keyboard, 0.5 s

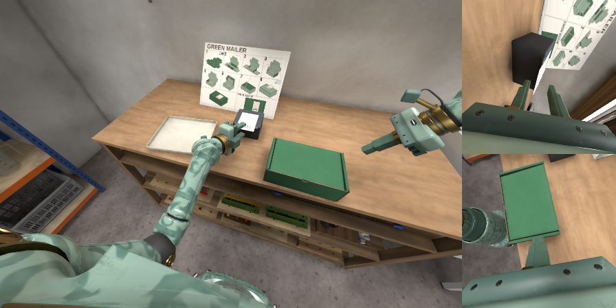R 398 333 298, -46 88 16, 32 -1 95, 0. L 44 411 472, 59 22 78, 8 -97 21, 36. Base. Head 17 50. Camera 1297, 0 77 64, 100 0 0

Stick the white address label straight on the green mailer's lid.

L> d9 f4 w13
